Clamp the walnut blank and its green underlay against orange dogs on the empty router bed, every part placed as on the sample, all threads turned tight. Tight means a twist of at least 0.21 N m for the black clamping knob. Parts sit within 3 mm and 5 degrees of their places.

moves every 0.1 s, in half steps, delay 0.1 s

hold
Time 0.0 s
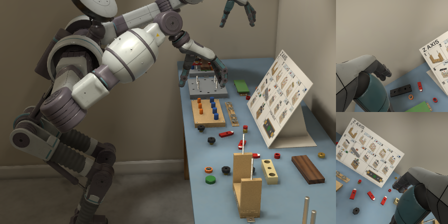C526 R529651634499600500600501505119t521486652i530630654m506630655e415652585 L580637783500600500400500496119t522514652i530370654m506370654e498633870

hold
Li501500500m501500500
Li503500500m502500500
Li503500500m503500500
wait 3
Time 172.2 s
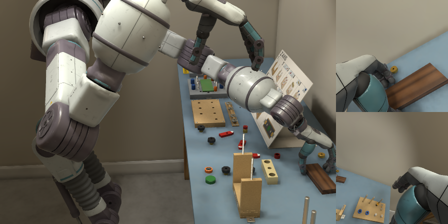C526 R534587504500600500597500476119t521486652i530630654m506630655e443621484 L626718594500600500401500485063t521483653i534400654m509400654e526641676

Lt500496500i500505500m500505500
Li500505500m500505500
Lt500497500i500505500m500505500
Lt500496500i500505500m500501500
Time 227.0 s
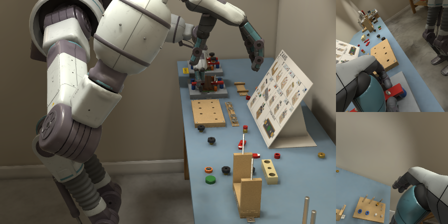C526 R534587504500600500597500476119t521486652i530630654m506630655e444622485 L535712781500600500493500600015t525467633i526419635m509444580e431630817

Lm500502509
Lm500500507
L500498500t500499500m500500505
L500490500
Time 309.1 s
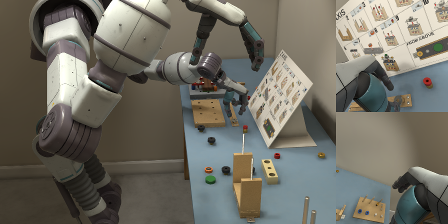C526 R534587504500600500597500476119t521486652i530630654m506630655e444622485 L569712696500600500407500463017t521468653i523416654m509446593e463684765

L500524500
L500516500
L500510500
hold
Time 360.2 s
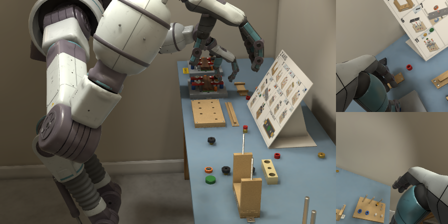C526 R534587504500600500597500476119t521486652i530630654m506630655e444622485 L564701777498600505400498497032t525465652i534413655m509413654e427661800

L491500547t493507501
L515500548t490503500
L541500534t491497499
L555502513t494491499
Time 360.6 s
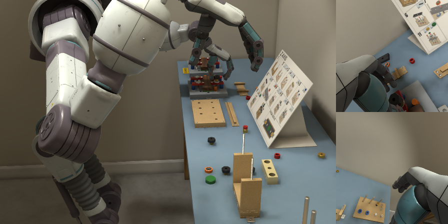C526 R534587504500600500597500476119t521486652i530630654m506630655e444622485 L562701785498600505400498496047t520481654i534413655m509413654e427659801

L551502487t499489499
L536502463t504489499
L508502455t508491500
L484502454t509496500
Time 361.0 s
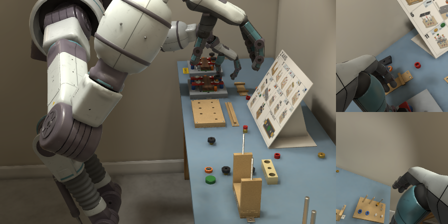C526 R535587504500600500597500476119t521486652i530630654m506630655e444622485 L571701782498600505400498497035t514468652i534413655m509413654e435662799

L460502472t508501501
L451500491t505505501
L454500518t502507501
L466500535t498509501
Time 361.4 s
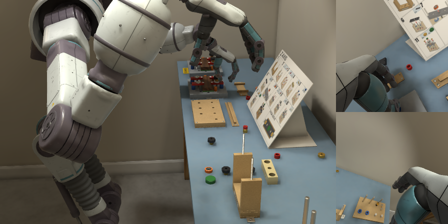C526 R534587504500600500597500476119t521486652i530630654m506630655e444622485 L564701777498600505400498497030t526463652i534413655m509413654e427661800

L491500547t495508501
L517500550t491505501
L541500536t491498500
L555502513t491490499
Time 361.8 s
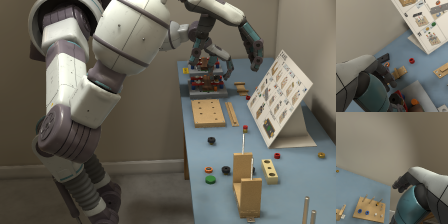C526 R534587504500600500597500476119t521486652i530630654m506630655e444622485 L562701785498600505400498496049t524482654i534413655m509413654e427658802

L553502487t497487499
L538502463t503485499
L511502453t507490499
L484500456t507497500
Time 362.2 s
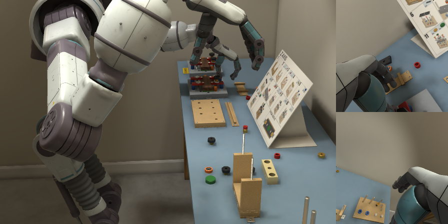C526 R535587504500600500597500476119t521486652i530630654m506630655e444622485 L571701782497600505400498497035t516468653i534413655m509413654e434661799

L460502474t505501500
L450500493t503504501
L454500518t501506501
L468500537t498508501
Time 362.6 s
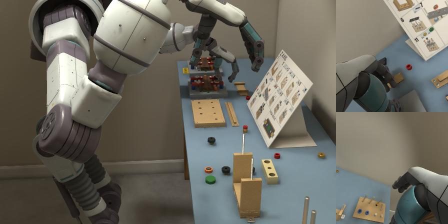C526 R534587504500600500597500476119t521486652i530630654m506630655e444622485 L564701777498600505400498497030t525464652i534413655m509413654e427661800

L491500547t495508501
L517500550t491505501
L541500536t490498500
L555502515t491491499
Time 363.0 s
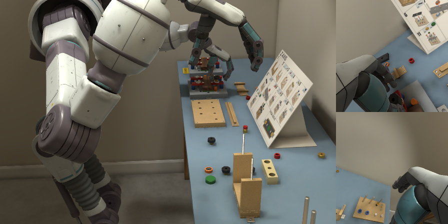C526 R534587504500600500597500476119t521486652i530630654m506630655e444622485 L562701785498600505400498496049t524482654i534413655m509413654e427658802

L553502487t497487498
L539500466t503486499
L511500453t507489499
L484500456t507496500
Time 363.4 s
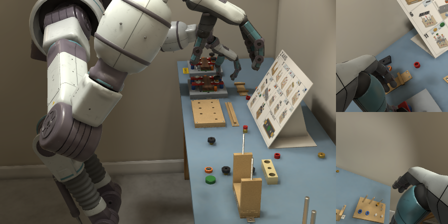C526 R535587504500600500597500476119t521486652i530630654m506630655e444622485 L571702782497600505400498497035t515468652i534413655m509413654e434661799

L460502474t506500500
L450500495t504503501
L456500520t502506501
L465498535t498509502
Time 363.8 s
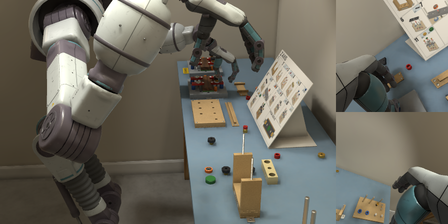C526 R534587504500600500597500476119t521486652i530630654m506630655e444622485 L564702777498600505400498497029t526463652i534413655m509413654e427660800

L471496529t495509501
L474492518t491506501
L485494507t492502500
Lt497500500
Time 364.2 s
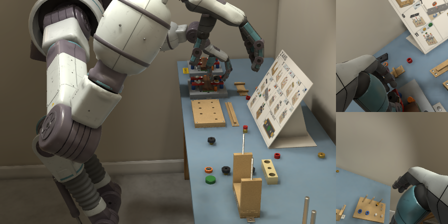C526 R534587504500600500597500476119t521486652i530630654m506630655e444622485 L557701781498600505400498496040t522473654i534413655m509413654e421657803

Lt500498500
hold
L500498502500498500500t501498500
L500500502500480498500
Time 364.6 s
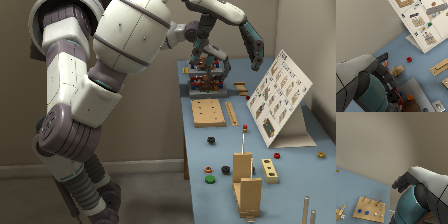C526 R534587504500600500597500476119t521486652i530630654m506630655e444622485 L557701781498600505400498497038t521471654i534413655m509413654e421657803

L500500502500458498500
L500502500502436496500
L502498498504422496500
L502500498504416496500
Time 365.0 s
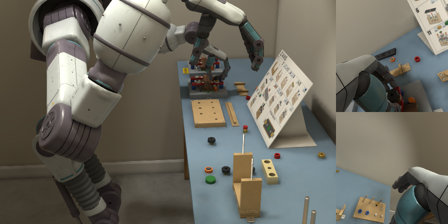C526 R534587504500600500597500476119t521486652i530630654m506630655e444622485 L557701782498600504407500464038t521471654i534413655m509413654e424668794

L502498498504414496500
L502500498504414496500
L502500498504420496500
L502500498504448498500
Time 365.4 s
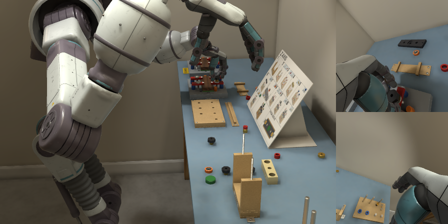C526 R534587504500600500597500476119t521486652i530630654m506630655e444622485 L557701782499600504444502417038t521471654i534413655m509413654e436682779

hold
hold
hold
hold
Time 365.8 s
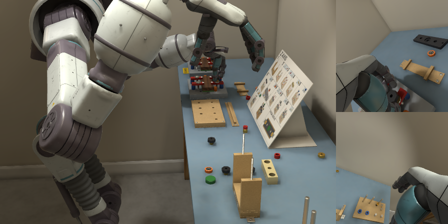C526 R534587504500600500597500476119t521486652i530630654m506630655e444622485 L558701782498600505457504410038t521471654i534413655m509413654e439683776

Lt501497500i500503500m500501501
Lt501494500i500506500m500504500
Lt500494500i500506500m500505500
Lt500495500i500506500m500506500
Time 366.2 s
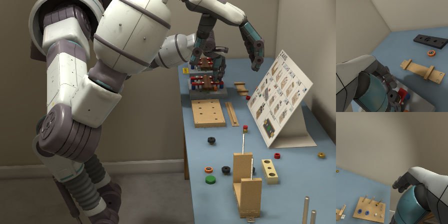C526 R534587504500600500597500476119t521486652i530630654m506630655e444622485 L558701782498600505457504410031t521467654i534417655m509416655e439683776

Lt500501500i500506500m500505500
L500500500i500506500m500505500
Li500502500m500506500
Lt501488497i499505498m500503498
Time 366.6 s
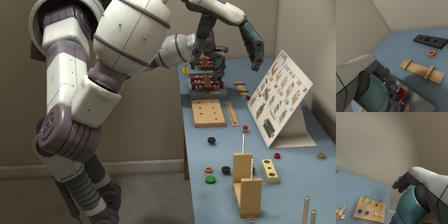C526 R534587504500600500597500476119t521486652i530630654m506630655e444622485 L558700782498600505457504410026t521468654i534423655m509421655e439683776

Lt502477494i498509497m500506496
Lt502474493i498510497m500508496
Lt502481495i498509497m500507497
Lt502481495m499508497
Li498510497
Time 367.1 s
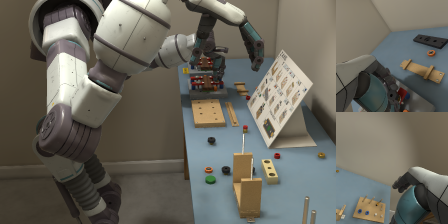C526 R534587504500600500597500476119t521486652i530630654m506630655e444622485 L558701782498600505457504410022t521465653i533423655m509422654e439683776

hold
Lt502480494m500509497
Lt502479494i498511497
Li498511496m500509496
L500500502t502478493
hold
Lt502477493m500509496
Lt502474492i498513496m500510496
Lm499511496
hold
L500500502500510500500
L500500502500528502500
L500500502500550504500e457466550
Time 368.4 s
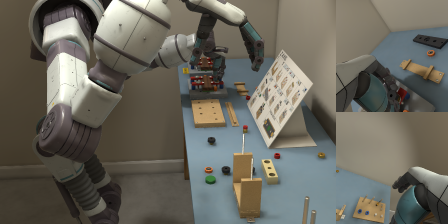C526 R534587504500600500597500476119t521486652i530630654m506630655e444622485 L558701782498600505453504412021t521465653i534424655m508423654e437682778

L500500502498570504500
L498500502496580504500
L498500502496584504500
L498500502496586504500
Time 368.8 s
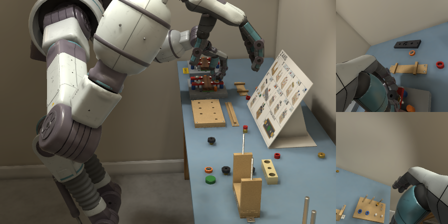C526 R534587504500600500597500476119t521486652i530630654m506630655e444622485 L557701782497600506417501445021t522465653i534423655m508423654e426670792

L496500500496586504500
L496500500496584504500
L496502502496584504500
L496502502493584505500
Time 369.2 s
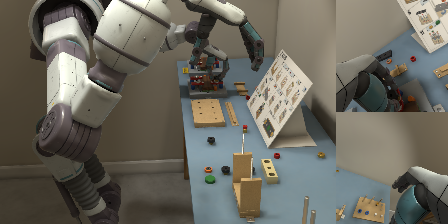C526 R534587504500600500597500476119t521486652i530630654m506630655e444622485 L557701781498600507400498501021t522464653i534423655m508423654e421653805

L496502502493584505500
L496500502495584506500e538462520
L496500502495584506500
L496500502495584508500
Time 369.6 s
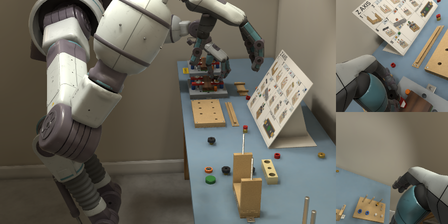C526 R534587504500600500597500476119t521486652i530630654m506630655e444622485 L557701781499600506418496557021t522464653i534423655m508422654e428644810

L494500501497586508500
L494500499497586508500
L494500499497584508500
L496498500499566506500
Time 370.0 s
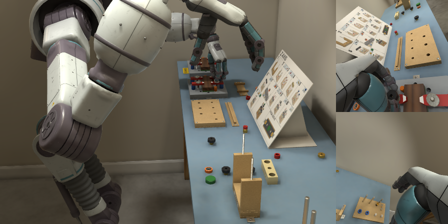C526 R535587504500600500597500476119t521486652i530630654m506630655e444622485 L557701782499600505464495593021t521464653i533423655m508422654e443646807

L496498500500536504500
hold
hold
hold
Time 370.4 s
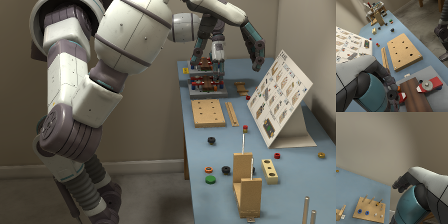C526 R535587504500600500597500476119t521486652i530630654m506630655e444622485 L557701782499600504486496599021t520464653i533424655m508422654e448647806

L498498500500500500500
hold
hold
hold
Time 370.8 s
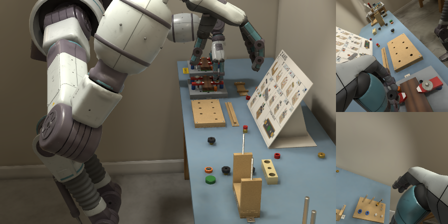C526 R534587504500600500597500476119t521486652i530630654m506630655e444622485 L557701782500600504486496599021t521464653i533424655m508422654e448647806

L500500500500500500500
hold
hold
hold
L498498500t501482495i499509497m500507497
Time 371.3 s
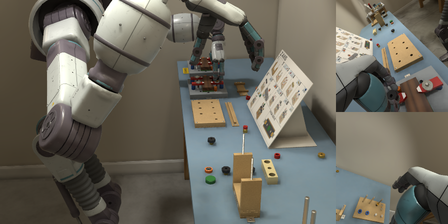C526 R534587504500600500597500476119t521486652i530630654m506630655e444622485 L557701782500600503486497599021t521464653i534424655m508422654e448647806

L496498500504500502500t500495499i500503499m500502499
L494498499t500501500i500499500m500499500
L494498499504500502500
L496500500t501500500i500499500
Lt501500500i500499500m500499500
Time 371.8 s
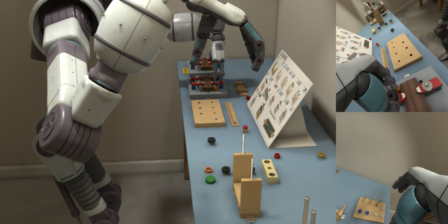C526 R534587504500600500597500476119t521486652i530630654m506630655e444622485 L556700782499600505486495599025t520467654i534422655m508420654e448646806

Lt501503500i500497500m500497500
Lt501506499i500492500m500493500
Lt500507500i500490500m501490500
Lt500504500i500493500m501493500
